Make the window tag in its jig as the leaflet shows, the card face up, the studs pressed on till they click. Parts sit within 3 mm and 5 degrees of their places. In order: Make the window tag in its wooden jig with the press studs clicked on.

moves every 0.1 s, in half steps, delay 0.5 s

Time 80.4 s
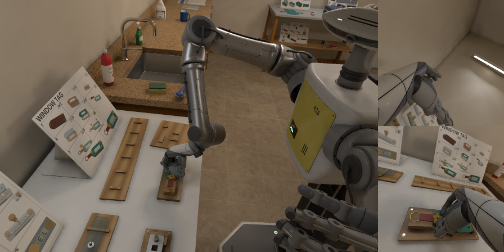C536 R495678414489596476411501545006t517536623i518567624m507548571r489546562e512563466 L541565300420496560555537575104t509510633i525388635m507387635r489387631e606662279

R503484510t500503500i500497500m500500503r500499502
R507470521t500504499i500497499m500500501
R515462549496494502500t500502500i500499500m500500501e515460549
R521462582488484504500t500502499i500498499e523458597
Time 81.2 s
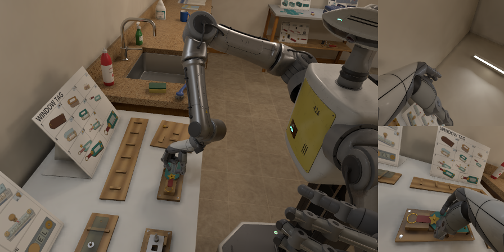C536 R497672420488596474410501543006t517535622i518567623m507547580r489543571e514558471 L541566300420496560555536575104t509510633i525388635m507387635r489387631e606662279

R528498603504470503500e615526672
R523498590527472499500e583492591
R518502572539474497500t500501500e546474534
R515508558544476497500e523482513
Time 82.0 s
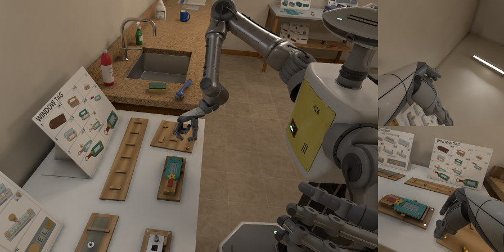C536 R507669457497594466400499507006t517535622i518566623m507547580r489543571e542560532 L541565301420496560555537575104t509510633i525388635m507387635r489387631e607662279

R503500501500498500500
R502498499
hold
R501506497
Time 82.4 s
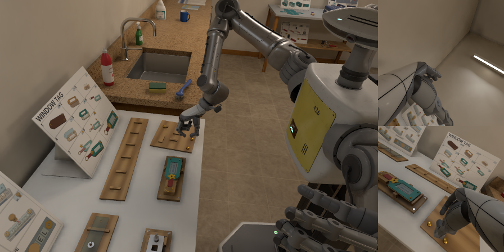C536 R509673465500598483400500496005t517536622i518566623m507547580r489543571e545561535 L541565300420497560555537575104t509510633i525388635m507387635r489387631e606662279

R501516493e490530503
R502526487e490550507
R501532486e489556508
R502532487e488550504
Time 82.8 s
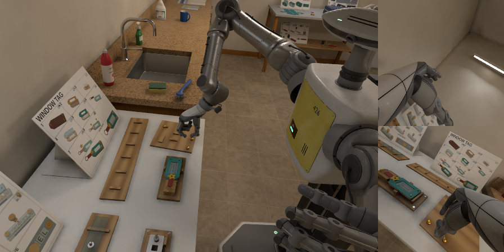C536 R509673465501598483400500495005t517536622i518566623m507547580r489543571e545561535 L541565300420497560555537575104t509510633i525388635m507387635r489387631e606662279

R501528490
R503522494
R503516496
R502510499
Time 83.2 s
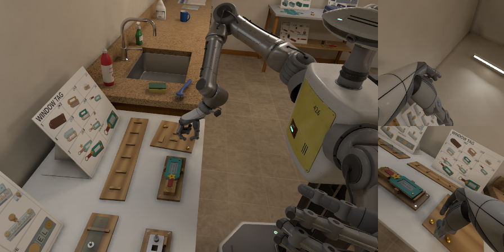C536 R509678463501599483400500495005t517536622i518566623m507547580r489543571e543569536 L541565300420497560555537575104t509510633i525388635m507387635r489387631e606662279

R503506501
R501502502
R501500502501498502500
Rt500501500i500499500
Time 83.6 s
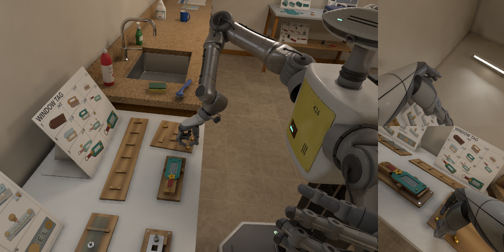C536 R509683461501599483400500495005t517536622i518566623m507547580r489543571e541575535 L541565300420497560555537575104t509510633i525388635m507387635r489387631e606662279

Rt501505500i501496500
hold
Rt501505500i501495500
Rt501505500i500495500
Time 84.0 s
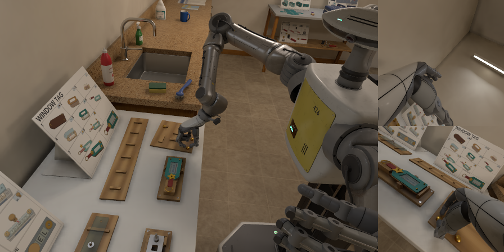C536 R509684461500599483400499494005t517536622i518566623m507547580r489543571e541576535 L541565300420497560555537575104t509510633i525388635m507387635r489387631e606662279

Rt500501500i499500500
Rt500504498i500497498m500500499r500500499
Rt501505497i501496497m500500497r500500497
Rt500506498i501494498m500500496
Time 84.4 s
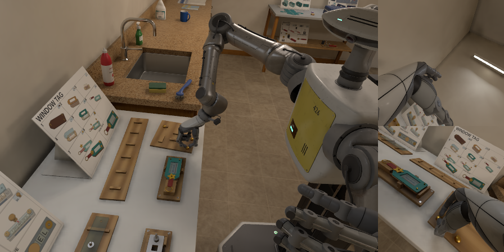C536 R509684461500599483400499494000t518540622i519563624m507547580r489543571e541576535 L541565300420497560555537575104t509510633i525388635m507387635r489387631e606662279

Rr500500497
R503498501t500504499i500496499m500500497r500500497
R503496501m500500497
R503492501r500501498
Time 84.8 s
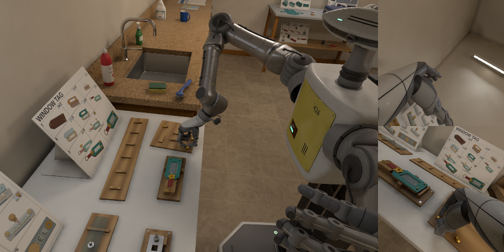C536 R509684461500599483400499494000t518540622i519563624m507547579r489543570e541576535 L541565300420497560555537575104t509510633i525388635m507387635r489387631e606662279

R500486500
R502480499
R503476501
R503472501
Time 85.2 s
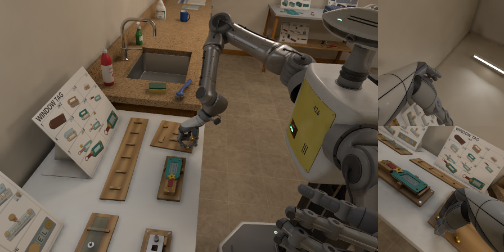C536 R509684461500599483400499494000t518540623i519562624m507547574r489543566e541576535 L541565300420497560555537575104t509510633i525388635m507387635r489387631e606662279

R503474501
R503478501
hold
hold
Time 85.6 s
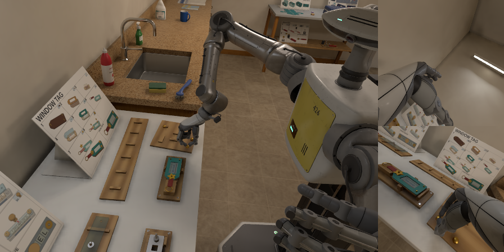C536 R509679461500599483400499495000t518540623i519562624m507547573r489544565e542573536 L541565300420496560555537575104t509510633i525388635m507387635r489387631e606662279

hold
R496482488497502499500
R489468472493504499500
R479464443479506500500e482490483
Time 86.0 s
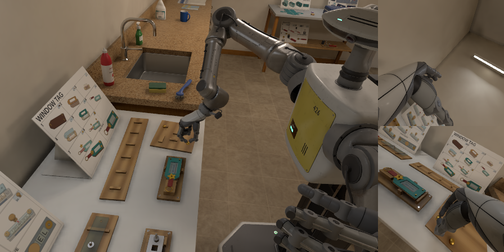C536 R509676461500599483400499494000t518540623i519562624m507547573r489544565e544570537 L541565300420496560555537575104t509510633i525388635m507387635r489387631e606662279

R470472419468508499500
R465482401468508499500
R464492395477508499500
R464500390498510501500t500505498i501495497m500501499r500501499e414524403
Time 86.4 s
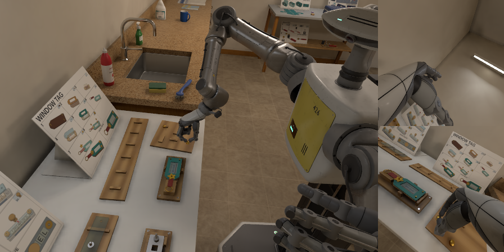C536 R508673458500598481400499496000t518540623i519562624m507547573r489544565e543568535 L541565300420497560555537575104t509510633i525388635m507387635r489387631e606662279

R463504388519510501500t500505498e401508358
R469508392530508500500t500506498i501494497m500501498r500501498e409500340
R475514407530508500500t500507497m500501497r500501497e431502351
R485518438521506500500t500507497
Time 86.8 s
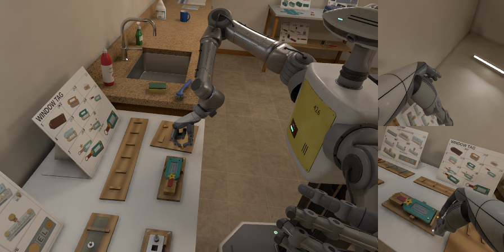C536 R500669436500593462400500502000t518540623i519562624m507547573r489544565e534573528 L541565301420497560555537575104t509510633i525388635m507387635r489387631e607662280

R493518465t499507497m500500497r500501498
R499512489503502501500t499507498i501493497m500500498
Rt499505499i501495498m500500499
Rt499503499i501496499m500500502r500499501
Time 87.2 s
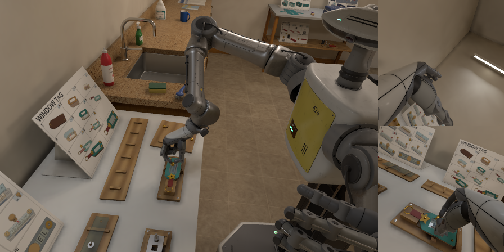C536 R493672416498598480400500509000t518540623i519562624m507548570r489546562e516574499 L541566300420497560555536575104t509510633i525388635m507387635r489387631e606662279

Rt499504498i501496498m500499504r500499503
Rt499504498r500499503
Rt499504498m500499503
R505498502t499504498r500499501
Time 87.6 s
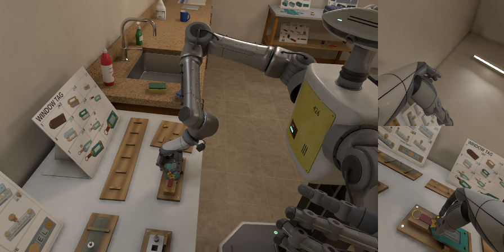C536 R492674413498598483400500510000t518541623i519562624m507548568r489547561e513576491 L541565301420497560555537575104t509510633i525388635m507387635r489387631e606662279

R511498503t499504498r500499501
R513498502501498502500t499504498
R513500502t499504499
R507504501t499504499
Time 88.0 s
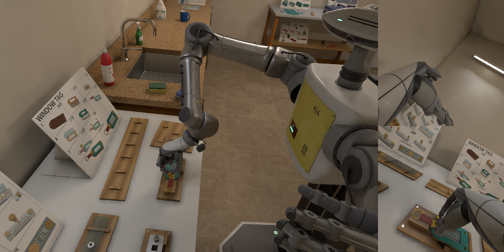C536 R492674413498598483400500510000t518540623i519562624m507547572r489545564e513576491 L541565300420496560555536575104t509510633i525388635m507387635r489387631e607662279

R505506502t499504499
R504506503t499504498
R504504503t499504498
R501504502t499504498
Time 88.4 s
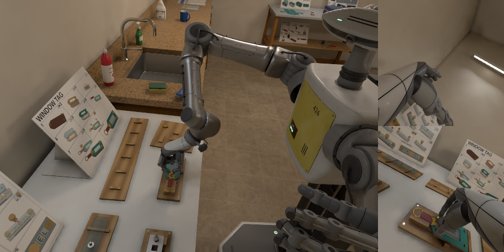C536 R494674413497599483400499509000t518540623i519562624m507547573r489545565e513576491 L541565300420496560555537575104t509510633i525388635m507387635r489387631e606662279

R501504502t499504499
R501506502t499504499
R503506501t499504499
R503510501t499504499i500497499
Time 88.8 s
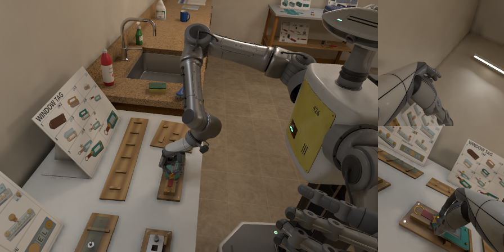C536 R495676413497599483400499509000t518540622i519562624m507547573r489545565e513577490 L541565300420497560555537575104t509510633i525388635m507387635r489387631e606662279

R503512501t499505499i500496499
R501514502t499505499
R501516502t499506498i501495498m500501499r500501499
R501516502m500501498r500501498
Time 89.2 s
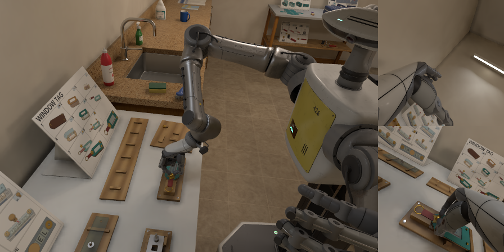C536 R494676413497599483400499509000t518540623i519562623m507547573r489545565e513578490 L541565300420496560555537575104t509510633i525388635m507387635r489387631e606662279

hold
hold
hold
R504504503t500503500i500497500
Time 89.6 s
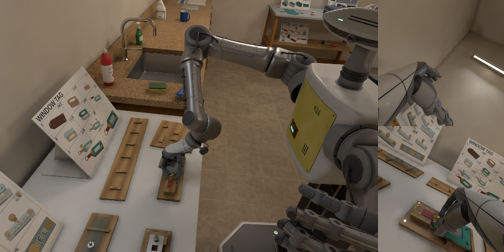C536 R494677413497598483400498509000t518540622i519562623m507548572r489545564e513578490 L541565300420496560555537575104t509510633i525388635m507387635r489387631e606662279

R504494503t500501500i500500501
R503492501t500499500i500501500
R503492501
R503492501t500498499i500502499
R503490505t500498500i500501500m500499504r500499504
R506480520t500497501i500502501m500500506r500499505
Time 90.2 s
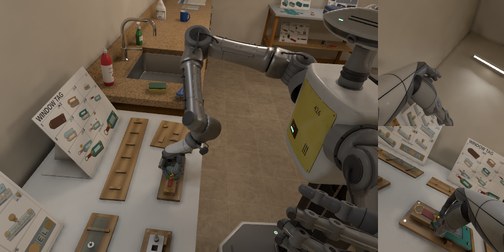C536 R494677413497599483400499509000t518540622i519562623m507548571r489545563e513578490 L541566300420497560555536575104t509510633i525388635m507387635r489387631e606662279

R511472537497500499500m500500506r500499506
R520470571491498500500m499500505r500499504
R528474598480496501500i499501500r500499503
R531482613467494502500e588492664
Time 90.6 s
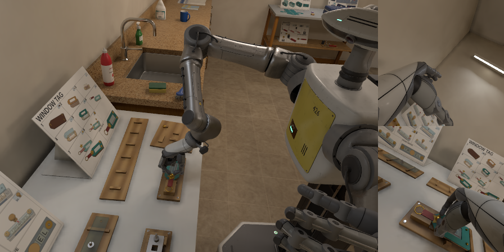C536 R495676413497599483400499509002t518538621i519564622m507548571r489545563e513577491 L541565300420496560555537575104t509510633i525388635m507387635r489387631e606662279

R531490613458494502500m500500501r500500501
R530496611455494501500e639524670
R532498610462494500500e658536654
R532498614481492499500e648516615
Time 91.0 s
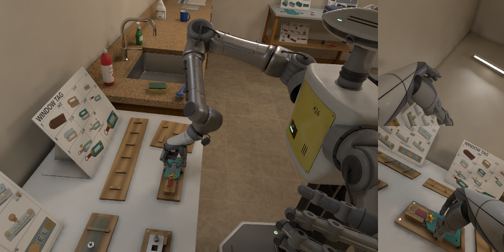C536 R498670426497597477400499508004t517536622i519566623m507547579r489544570e520573507 L541566300420496561555536575104t509510633i525388635m507387635r489387631e606662279

R532498614503492501500e625494576
R529500600526494502500e584476541
R527504588541494501500e552470520
R523508576546494500500e526470506
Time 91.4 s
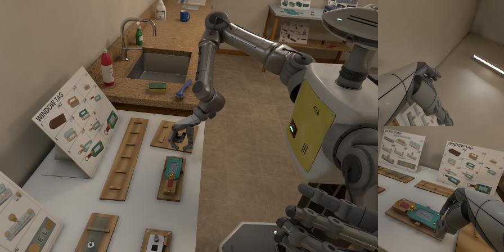C536 R503668444497588453400499504005t517536622i518566623m507547580r489544571e547576541 L541565300420496560555537575104t509510633i525388635m507387635r489387631e606662279

R521512568541494501500
R516518551527496499500
R514520534513496500500
R507514517
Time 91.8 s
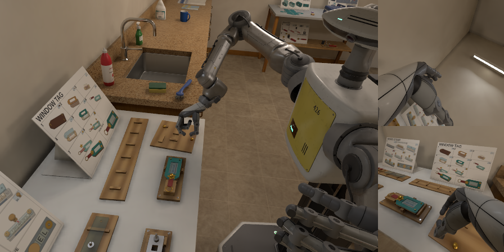C536 R510668466499591459400498499005t517536622i518566623m507547580r489544571e567573552 L541565301420496560555537575104t509510633i525388635m507387635r489387631e606662279

R503504505502500499500
hold
hold
hold
